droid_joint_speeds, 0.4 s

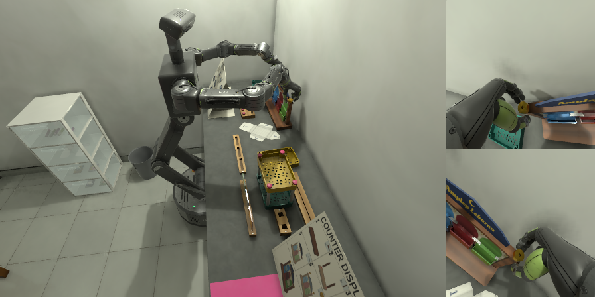R joints 91 19 -92 78 62 -66 55, 616 -31 205, -1 -2 -100, 98 18 -2, 34, tips 15 22 124, 23 71 125, 7 71 125, -10 40 65, -22 39 59. L joints 78 43 -72 89 47 -85 68, 608 268 209, 0 -1 -100, -90 -43 0, 34, tips 15 -22 125, 23 -71 125, 7 -71 125, -9 -40 65, -22 -39 59. Torso joints 451. Base. Camera 188 -1118 925, 1 72 -69, 99 -9 -8

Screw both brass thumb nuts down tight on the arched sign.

[-0.01, 0.11, 0.02, -0.10, 0.53, 0.38, -1.10, 0.65, 0.000, 0.000, 0.000, 0.000, 0.000, 0.000, 0.000, 0.000, 0.000, 0.000, 0.000, 0.000, 0.000, 0.000, 0.000, 0.03, -0.25, -0.01, -0.20, -0.16, -0.51, 0.67, 0.66, 0.000, 0.000, 0.000, 0.000, 0.000, 0.000, 0.000, 0.000, 0.000, 0.000, 0.000, 0.000, 0.000, 0.000, 0.000, 0.000, 0.000, 0.000, 0.000]
